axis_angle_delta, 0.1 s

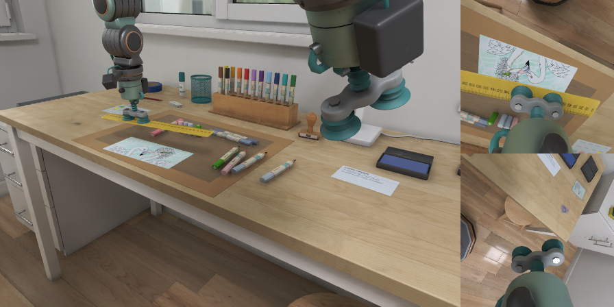R 541 -28 1013, 45 22 -86, 87 9 48, 40. L 294 537 829, 5 5 -100, -81 58 -1, 0. Camera 383 -264 1088, 17 90 -41, 98 -18 3

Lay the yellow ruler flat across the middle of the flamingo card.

right position: 0.0 0.0 0.0; rotation: -0.95 0.29 -0.15 0.1
left position: -1.6 1.5 -3.4; rotation: -0.57 0.49 -0.66 5.3
